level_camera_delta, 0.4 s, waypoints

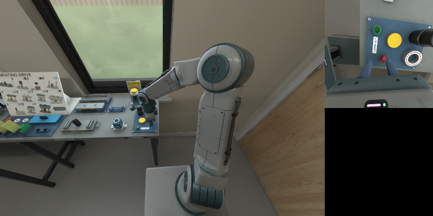R -77 564 413, -2 100 2, -23 -2 97, 40. Base. Camera 1420, 0 73 69, 100 0 0

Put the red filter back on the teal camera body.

R497499499514459470500 B500500500
